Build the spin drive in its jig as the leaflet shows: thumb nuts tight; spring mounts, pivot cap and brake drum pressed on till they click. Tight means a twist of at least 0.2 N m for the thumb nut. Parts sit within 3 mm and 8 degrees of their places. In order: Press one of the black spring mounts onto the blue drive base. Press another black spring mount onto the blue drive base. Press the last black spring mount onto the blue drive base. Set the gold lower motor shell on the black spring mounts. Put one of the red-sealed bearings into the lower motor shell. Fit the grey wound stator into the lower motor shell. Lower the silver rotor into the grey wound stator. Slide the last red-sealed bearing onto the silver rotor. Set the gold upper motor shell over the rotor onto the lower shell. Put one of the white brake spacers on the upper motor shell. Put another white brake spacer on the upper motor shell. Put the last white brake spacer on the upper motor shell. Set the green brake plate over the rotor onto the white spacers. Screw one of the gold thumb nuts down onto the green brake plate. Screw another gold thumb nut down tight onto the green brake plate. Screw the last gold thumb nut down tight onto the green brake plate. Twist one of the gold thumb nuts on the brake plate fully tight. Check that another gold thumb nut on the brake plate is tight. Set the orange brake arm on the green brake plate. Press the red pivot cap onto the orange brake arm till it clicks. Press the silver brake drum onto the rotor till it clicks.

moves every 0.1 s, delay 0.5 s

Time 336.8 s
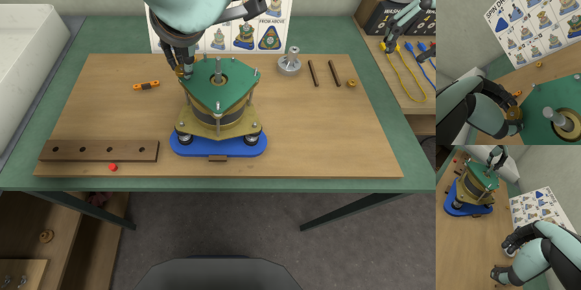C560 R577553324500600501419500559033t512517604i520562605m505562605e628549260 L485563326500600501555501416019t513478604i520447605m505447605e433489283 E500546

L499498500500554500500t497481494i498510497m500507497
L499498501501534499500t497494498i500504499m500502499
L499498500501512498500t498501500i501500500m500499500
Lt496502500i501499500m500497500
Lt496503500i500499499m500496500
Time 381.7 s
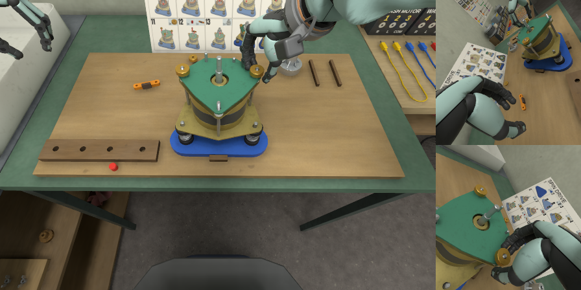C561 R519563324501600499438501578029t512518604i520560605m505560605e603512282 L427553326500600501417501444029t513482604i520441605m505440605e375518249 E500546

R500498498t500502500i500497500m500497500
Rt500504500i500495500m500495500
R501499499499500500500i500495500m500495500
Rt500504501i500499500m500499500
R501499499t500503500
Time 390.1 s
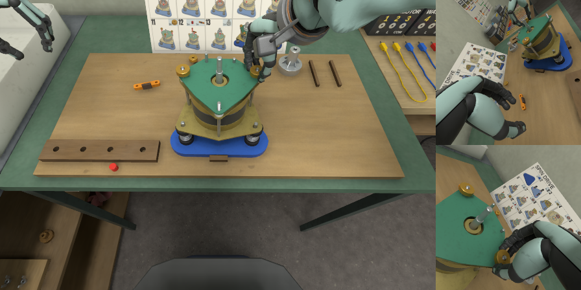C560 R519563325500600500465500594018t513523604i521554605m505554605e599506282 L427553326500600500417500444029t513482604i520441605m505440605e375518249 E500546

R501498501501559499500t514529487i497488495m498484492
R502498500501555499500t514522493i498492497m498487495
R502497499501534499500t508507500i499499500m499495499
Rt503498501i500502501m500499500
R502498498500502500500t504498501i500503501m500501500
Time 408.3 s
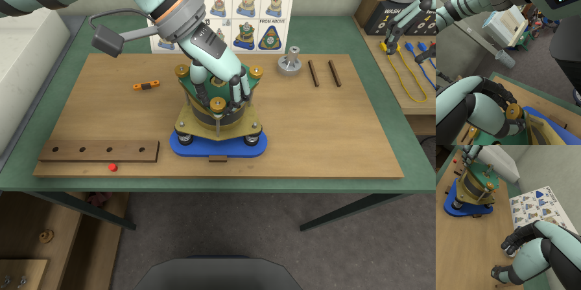C561 R577553323499600500419500559029t512518605i520560605m506560605e628518246 L502563305499600500403499525025t515480605i521443605m504442605e410525294 E500546

L500498499501442500500i499500500
L500498499501442500500t499500500
L499498500501442501500
L498498500500442502500
L498497499500442502500
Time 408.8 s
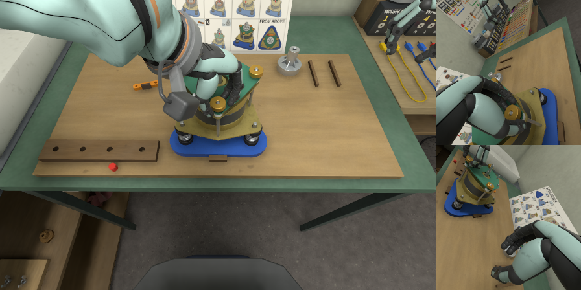C560 R577553324500600500419500559029t512518605i520560605m506560605e628518246 L502563305500600499433499426026t514480605i521441605m504442605e413503286 E500546

L499497499501444501500
L499498499501454501500
L499498499500467501500t500496500i500503500m500502500
L499498499500483501500t500494500i500505500m500504500
Li500505500m500504500
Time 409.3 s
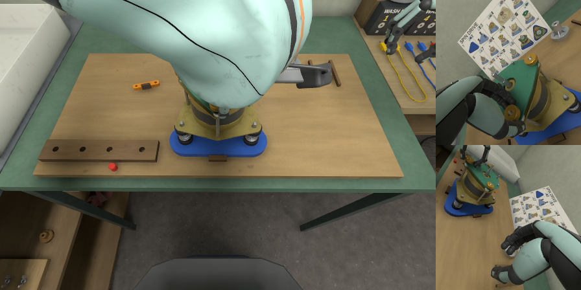C560 R577553324500600500419500559029t512518605i520560605m506560605e628518246 L502563306501600499534498406027t513481605i520441605m505441605e444482276 E500546

L499498499500499500500t500495500i500501500m500499500
Lt500495498i500502499m500502499
L499499498t501488496i499506498m500506498
Lt502481493i499510497m500510496
Lt502481493i499511497m499510496
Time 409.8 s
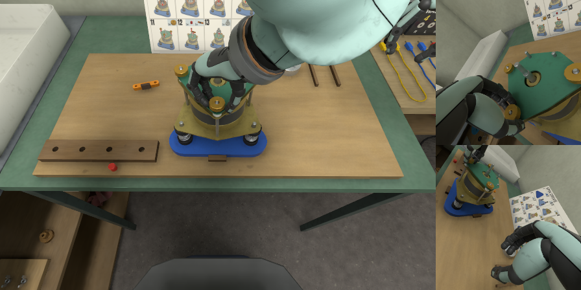C560 R577553324500600500419500559029t512518605i520560605m506560605e628518246 L501563306500600500588499453023t513478605i520443606m505442605e465479268 E500546

L499498499500502500500
L499498499500512500500i498510497m499510497
L498498498500525500500t501482494
L498498498500540500500
L498499499500551499500
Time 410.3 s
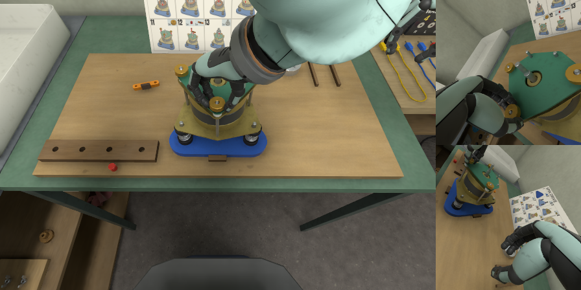C560 R577553324499600500419499559029t512518605i520560605m506560605e628518246 L502563306500600500589500454019t513475604i520444605m506443605e465479268 E500546

L498499499500556499500
L498499499500557499500
L499499499500557499500
L499499500500557499500t498481493
L499499500500557499500
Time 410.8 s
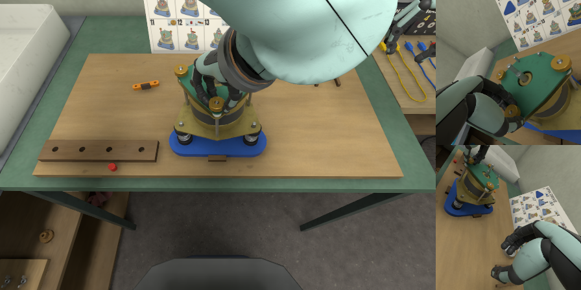C560 R577553324499600500419499559029t512518605i520560605m506560605e628518246 L501563306500600499566500425017t515475604i520446605m504444605e456479270 E500546

L499499500500557499500
L499499501500557499500
L499499501500557499500
L499499501500558499500
L500499502500557499500
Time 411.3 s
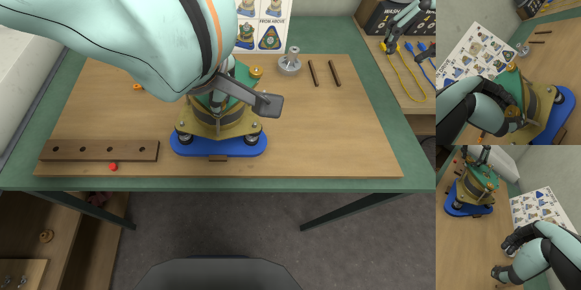C560 R577553324500600500419499559029t512518605i520560605m506560605e628518246 L502563305500600499465499406017t515475604i520446605m504445605e423493283 E500546

L500499502499557499500
L501499501499556499500t498485495i499506498m501506497
L501499500499546499500t499495499i500502499m500502499
R500499499 L501498500500533499500t499501500i499500500m500499500
L501498500500518500500t499501500i500499500m499499500
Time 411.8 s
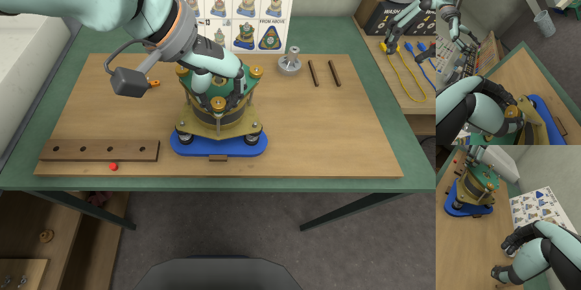C560 R577553324500600500419499559029t512518605i520560605m506560605e629518247 L502563305499600500401499488017t514476604i520446605m504445605e407516290 E500546

L501499499t498502500i500499500m500498500
Lt498502500i500498500m500497500
Lm500498500
L499498499500498500500e499497499
L499498498500488500500
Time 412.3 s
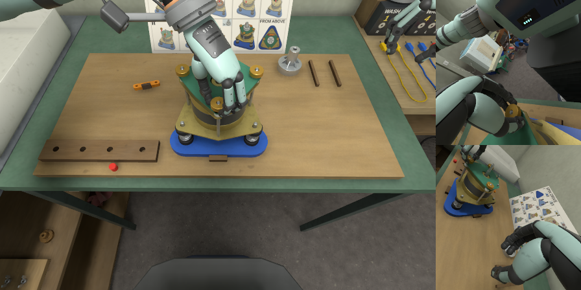C561 R577553324500600500419500559029t512518605i520560605m506560605e628518246 L501563305501600500429501570020t516477604i520445605m505444605e419529298 E500546

L499498498500475500500
L498499498500460500500
L498499499500449500500
L499498499501444499500e477468479
L500498499501443499500
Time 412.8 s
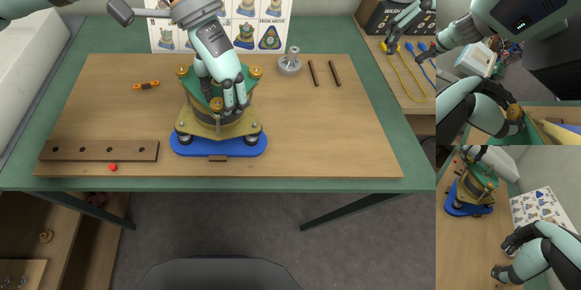C561 R577553324499600500419499559029t512518605i520560605m506560605e628518246 L502563305500600500432500573025t514480605i520442605m504441605e421528299 E500546

L500498498500443499500t499500500i500499500m501500500
L500498498500443499500
L500498498500443499500
L499498500501443500500
L498498503501443500500i498501500
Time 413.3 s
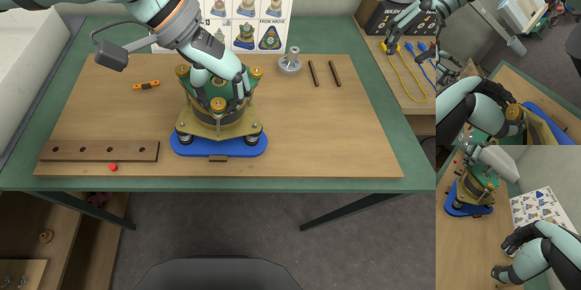C561 R577553323500600500419500559029t512518605i520560605m506560605e629518246 L502563306499600500400499503026t514480605i520442605m504442605e408519291 E500546

L498498502501443500500
L498498499501442501500
L499498498501442501500
L499498498500442501500
L499498498500445501500
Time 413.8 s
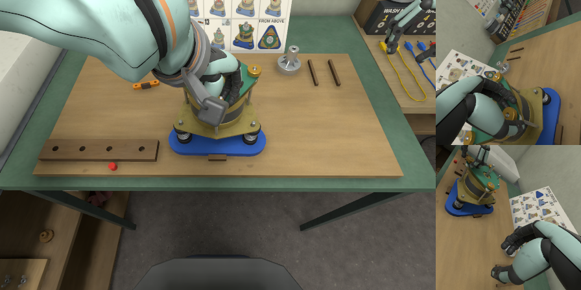C560 R577553324499600500419499559029t512518605i520560605m506560605e628518247 L502563305500600499451499413027t513480605i521441605m505441605e419495283 E500546

L500498498500455501500
L500498498500468500500t500497500i500503500m500499500
L500499498500483500500t500495500i500501500
Lt500495500
L499499498t500495500
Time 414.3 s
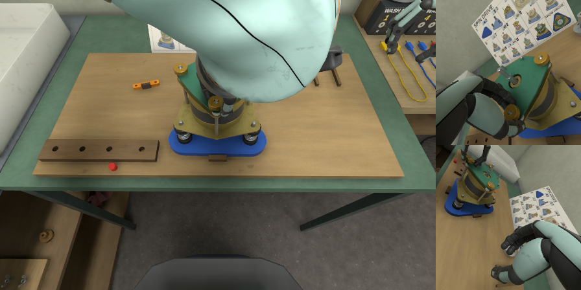C561 R577553324499600500419499559029t512518605i520560605m506560605e628518246 L501563306501600500555499416026t513480605i520442605m505441605e452478271 E500546

Lt499495500
hold
Lt500496498i500504499m500502499
Lt501489496i499508498m500506498
Lt502482493i498512497m500510497
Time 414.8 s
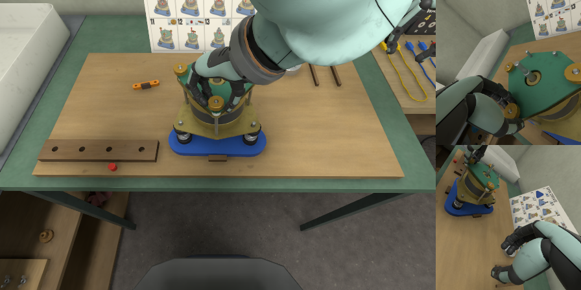C561 R577553323500600500419500559029t512518605i520560605m506560605e628518246 L502563305500600500589500454023t513476605i520442606m505439605e467478265 E500546

Lt502482493
L499498499500502500500
L499498499500512500500t501488496i499508498m500505499
L499498499500524500500
L499498499500539500500e465500515
L499499499500551500500t501487496m499507498
L499499499500556499500t502485495i499509498
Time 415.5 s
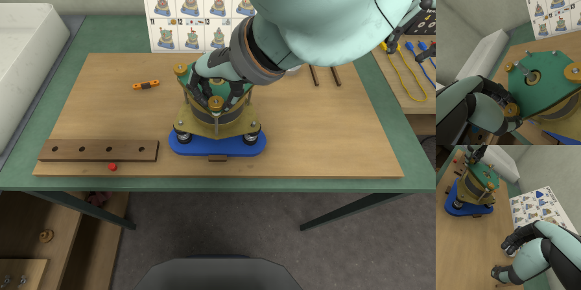C561 R577553323500600500419500559029t512518605i520560605m506560605e628518246 L502563305500600500588500453018t513473604i520443605m506441605e466478265 E500546

L499498499500557499500t502483494i499510497m500508497
L500498500500557499500t502481493m500508497
L500498500500556499500m500509497
L499498500500556499500i499507498
L499499501500557500500
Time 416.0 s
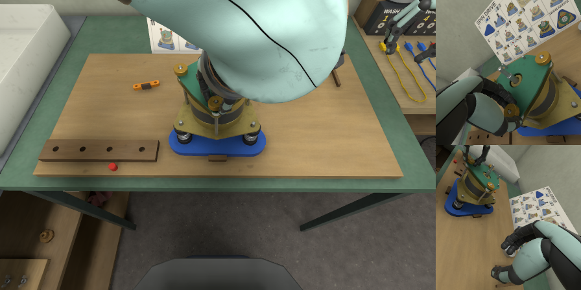C560 R577553324499600500419499559029t512518605i520560605m506560605e628518247 L502563306500600500539500408019t513473604i520443605m505441605e452478271 E500546

L500499501500557500500
L501498501500556499500
L501498502499556499500
L502499501499557499500t498480493i499505499m501506498
L503499501498558499500
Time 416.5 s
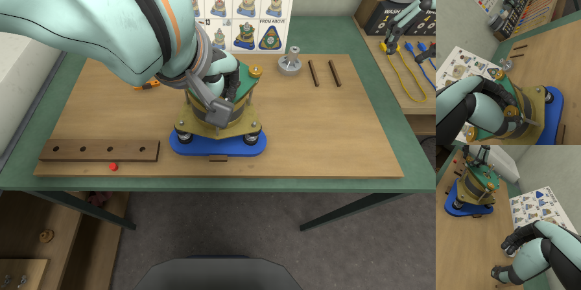C560 R577553324500600500419499559029t512518605i520560605m506560605e629518246 L502563305499600500436499423016t514474604i520447604m504443604e418496283 E500546

L503498500498555500500t497485495i499505499m501504499
L503498499499546499500t499495498i499502499m500502499
L503498498499531500500t500501500i500500499m499500500
L503498498499505500500t500502500i500499500m499499500
L502498498499481500500t499501500i500498500m499498500e490494495
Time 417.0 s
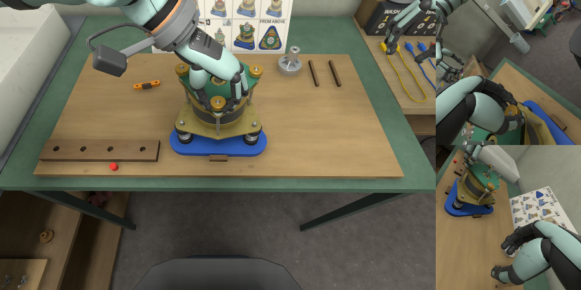C560 R577553324500600500419500559029t512518605i520560605m506560605e629518246 L501563306499600501402499520016t517474604i520446605m505444604e409519291 E500546

L500499498499461501500t498501500i500498500m500497500
L500499498500448501500m500499500
L500498498500444500500m500501500
L500498498500443499500t500499499
L500498498500443499500
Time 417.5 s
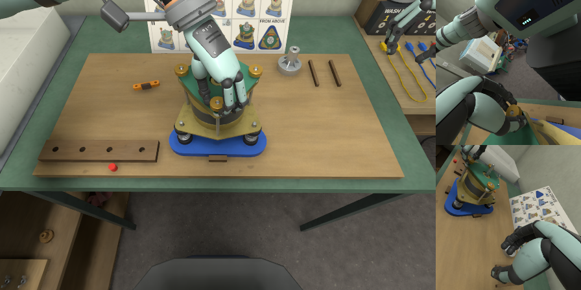C561 R577553323499600500419499559029t512518605i520560605m506560605e628518246 L501563306501600500423500564021t519478605i521445605m504443605e418528298 E500546

L500498498500443499500
L500498498500442499500
L500498499500442499500t499502500e544456489
L500498500501442500500
L500498499501442501500
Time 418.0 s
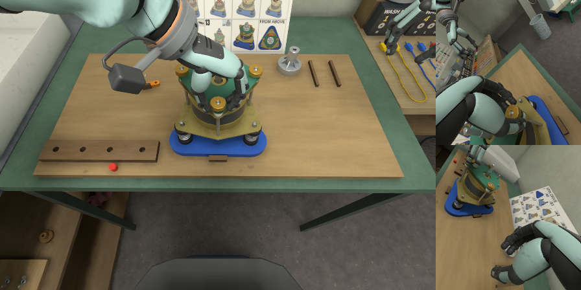C560 R577553324500600500419500559029t512518605i520560605m506560605e629518246 L502564306499600500404499471024t516479605i521443605m504442605e408513288 E500546

L499498499501442501500m501501499
L498498500501442501500
L498498499501442501500
L499498499500443501500
L499498499500454501500m500501500
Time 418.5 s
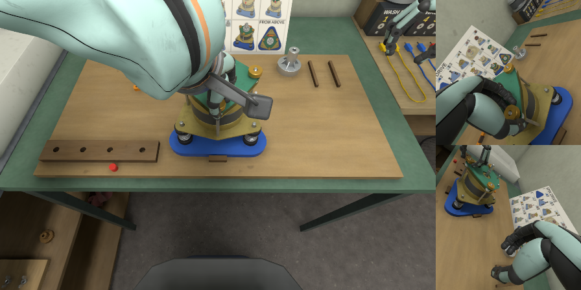C560 R577554324500600500419500559029t512518605i520560605m506560605e628518246 L502564306501600499480499402025t516480604i521443605m504442605e425489281 E500546

L500498498500467501500t497498500i499501501m500498501
L499498498500482501500t497496500i499498500
Li499499500
Lt499496500i500499500
Lt500497500i500499500
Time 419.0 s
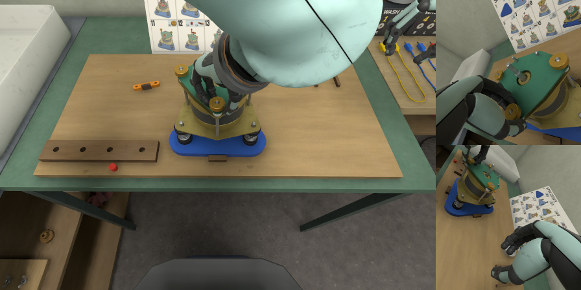C560 R577554324500600500419500559029t512518605i520560605m506560605e628518247 L501564306501600499576498435025t516480604i521443605m505442604e459477268 E500546

Lt500498500i500501500m500501500
Lt501491497i499505499m500505499
Lt501484494i499509498m500508497
L499499499501502500500t501482494i499509498m500508497
L499498499501512500500i499509498m500508497
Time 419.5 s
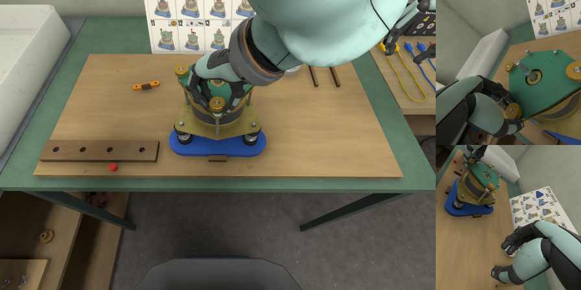C560 R577554324500600500419499559029t512518605i520560605m506560605e628518247 L502563306501600499589499454023t513476604i520441605m505440605e467478265 E500546

L498498499500524500500t501483494
L498498500500539500500i499509498m500508498
L499498500500551500500e450504521
L499498500500556499500
L499499500500557499500
L500498500500557500500
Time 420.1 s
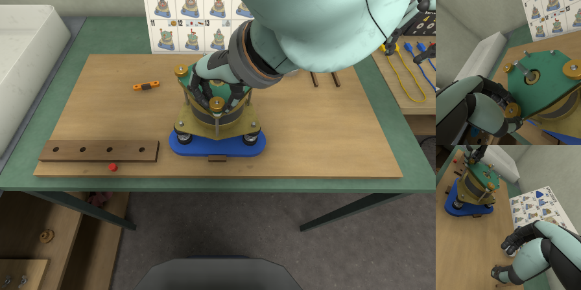C560 R577554324499600500419499559029t512518605i520560605m506560605e628518247 L502564306500600500584500447019t513474604i520442605m505443604e465478265 E500546

L500498499500557500500
L500499499500557499500t504482494
L500499500500557499500
L501498499499556499500
L501498499499555499500
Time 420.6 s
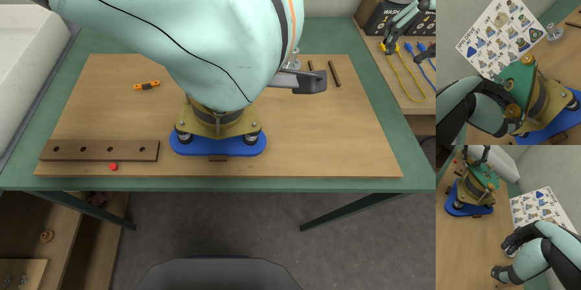C560 R577553324500600500419499559029t512518605i520560605m506560605e628518247 L502564306500600500507500400018t512474604i520443605m505443605e439482276 E500546

L502499499499555499500
L502499499499556499500
L502498498499557499500
L502498497499557500500t502485495i499505498m500505498
L502498497499547500500t501494498i500502499m500502499
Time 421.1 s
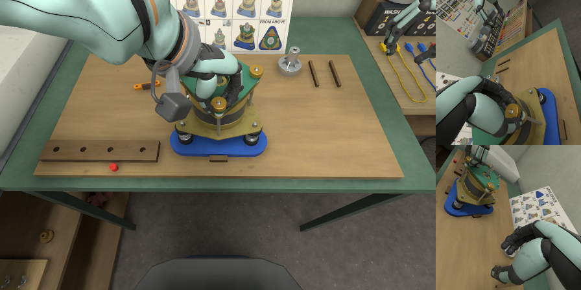C560 R577553324500600500419500559029t512518605i520560605m506560605e629518246 L502563305499600500415499447018t512475604i520444605m505443605e410504284 E500546

L502498497499534500500t500501500i500499500m500499500
L501498496499519500500t499501500
Lt499501500i500498500m500497500
Lm500498500
Li500499500m500499500
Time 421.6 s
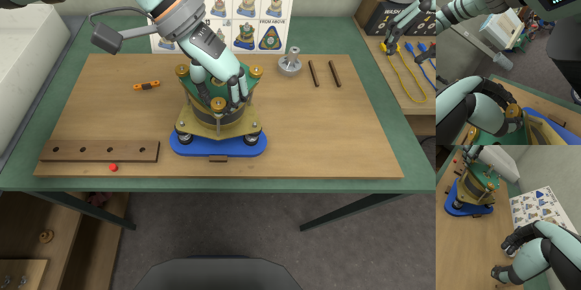C561 R577553324500600500419500559029t512518605i520560605m506560605e629518246 L501563306500600501412499548019t513475604i520444605m505444605e414524295 E500546

L500499499499499500500
L500499499500489500500i500501500e493496497
L499498498500476500500t499497499
L499498498500462500500
L499499498500450500500
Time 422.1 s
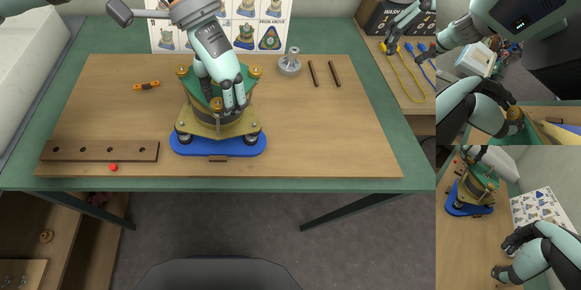C560 R577553324500600500419499559029t512518605i520560605m506560605e628518246 L502563306501600500433500574025t514480605i520442605m505442605e421527298 E500546

L499499498500444500500t501497499e477469479
L499498498500443499500t501496499
L500497498500444499500t501497499
L500498498500445499500t502497500
L500498499501445500500
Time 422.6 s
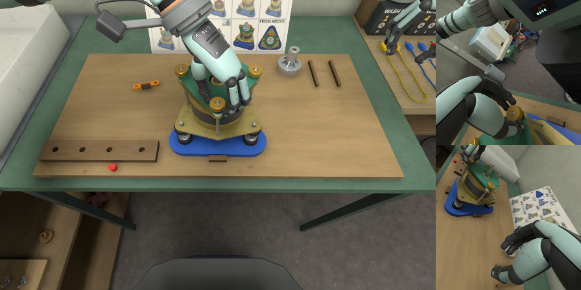C561 R577553323499600500419499559029t512518605i520560605m506560605e628518246 L502563305500600500411500546025t512480604i520442605m505442605e414524295 E500546

L500498499501444500500
L500498499501443500500e555457486
L500498500501442501500t501499500m500501500
L500498500501442501500t501500500
L499498500501442501500
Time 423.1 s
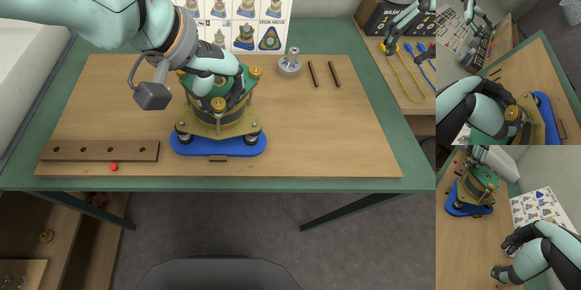C560 R577554324500600500419500559029t512518605i520560605m506560605e629518246 L502564306500600499416499445023t512478603i520443605m505442605e410503284 E500546

L498498499501442502500m500502500
L498498499501443502500t499501500
L499498499501453501500
L499498499500465501500i500499500
L499498498500480501500t500492499i499503500m500504499
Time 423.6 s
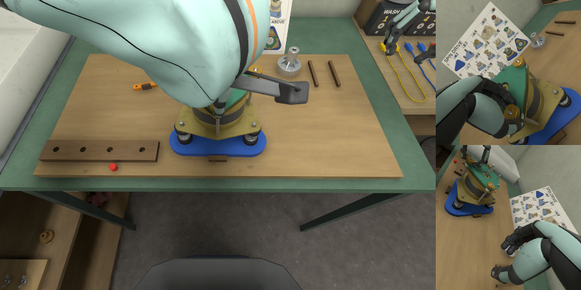C560 R577554324500600500419500559029t512518605i520560605m506560605e628518246 L502564306501600498509498400022t514477604i520443605m505441605e439481275 E500546

Lt501485496i499506499m500507498
L499498498500499500500t502481494i499509498m500509497
L499498499500501500500
L499498499500510500500i499510497m500510496
L499498499500522500500
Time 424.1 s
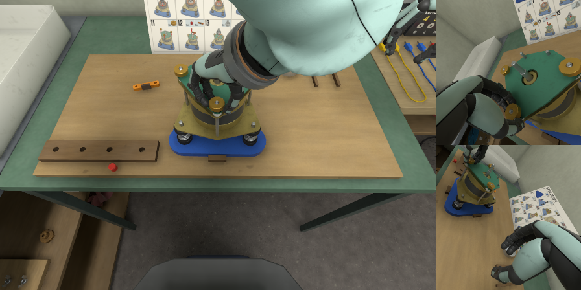C560 R577554324500600500419500559029t512518605i520560605m506560605e628518247 L501564306501600500586499448023t513478604i520442605m505442605e466478265 E500546

L498499499500537500500
L499498499500549500500t501483494i498509498e453501519
L499498500500555499500
L500499500500557499500
L500498499500557499500
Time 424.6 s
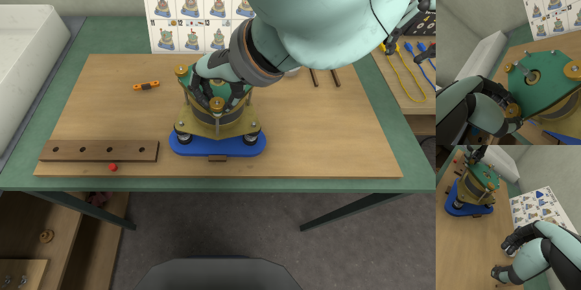C560 R577554324499600500419499559029t512518605i520560605m506560605e628518246 L501563306500600500586500448018t513474604i520443605m505443605e467477264 E500546

L500498499500556499500
L500498499500556499500
L500498499500557500500
L501499499500556500500
L501499499500555499500
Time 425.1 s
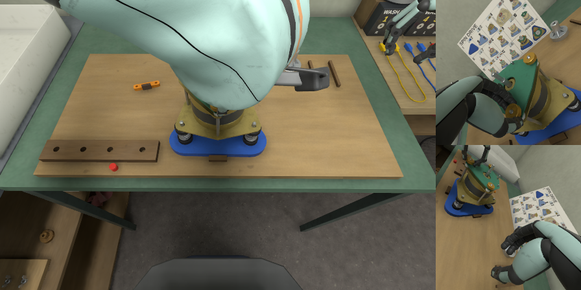C560 R577554324500600500419499559029t512518605i520560605m506560605e628518247 L502564306500600499511499401018t513475604i520444605m505444605e441480274 E500546

L501498499500555499500t502481494m500508497
L501498499500556499500
L501499498499557500500
L502499498499558500500t501483494i499507498m499507498
L502498497499550500500t500492498i500503499m500503499
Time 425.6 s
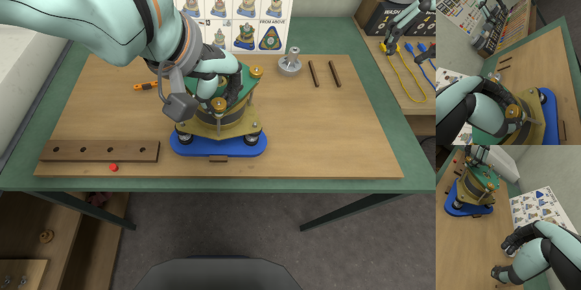C560 R577553324500600500419500559029t512518605i520560605m506560605e629518246 L502564305499600500418499443018t512475604i520444605m505444605e411502284 E500546

L501498497499537500500t500501500i499500500m500499500e528509513
L501498497499514500500i500499500
L501498497500488501500t499502500i500498500m500498500
L500499497500466501500i500498500m500497500
L499499497500452500500m500499500
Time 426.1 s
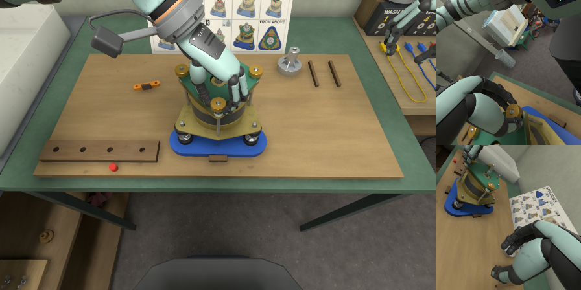C560 R577554324500600500419500559029t512518605i520560605m506560605e629518246 L501564306500600501411500545018t513475604i520444605m505445605e413523295 E500546

Re499500503 L499499498500445500500i500500499e476469478
L499498498499443500500t501499499i500501500
L500498498500444499500
L500498498500445499500
L500498498500445500500
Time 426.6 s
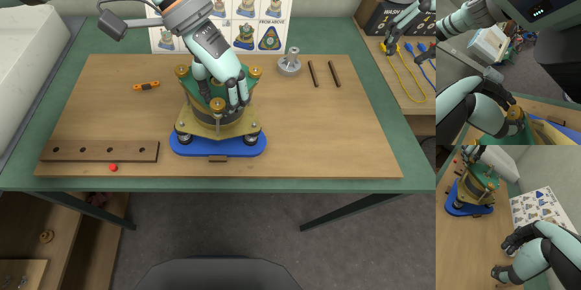C560 R577554324499600500419499559029t512518605i520560605m506560605e628518246 L502564306500600500413500549025t512480605i520442605m505443605e414524295 E500546

L500498499500443500500
L500498499501442500500
L499498499501442501500
L499498500501442501500e566470483
L498498499501442502500
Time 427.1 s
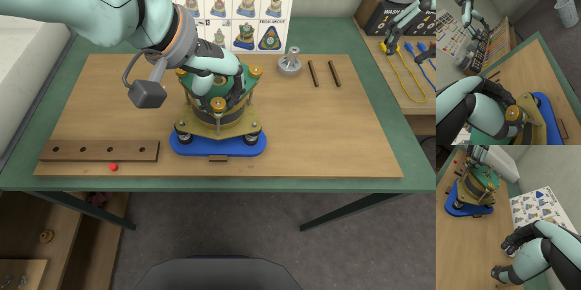C560 R577553324499600500419499559029t512518605i520560605m506560605e628518246 L502563306500600499414500449024t513479604i520442605m505443605e410502284 E500546

L498498499501442502500e566485478
L498498499501443502500m500502499
L499498499501450501500
L499498499501462501500t500502501m501500500
L499498498500476501500t500497501m500499501
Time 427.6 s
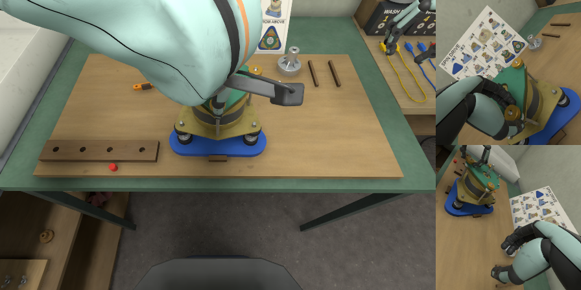C560 R577554324499600500419500559029t512518605i520560605m506560605e628518246 L502564306502600498505498400024t513479604i520443605m505441605e437481275 E500546

L499498498
Lt500495500
Lt500495500i500501500
Lt500499500m500501500
Lt500492498i500505499m500505499
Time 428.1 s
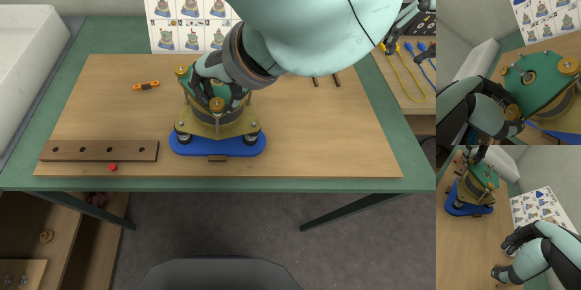C560 R577554324500600500419500559029t512518605i520560605m506560605e628518246 L501564306501600500584499446025t513479604i520442605m506442605e465478265 E500546

Lt501485495i499509498m500509497
Lt501481493i499511497m499510496
L499498499501505500500
L499498499501514500500t501484494m500508497
L498498499500525500500t501487496i499508498m500507498
L498498499500534500500t502486496e468500514
L499498499500539500500i498508498
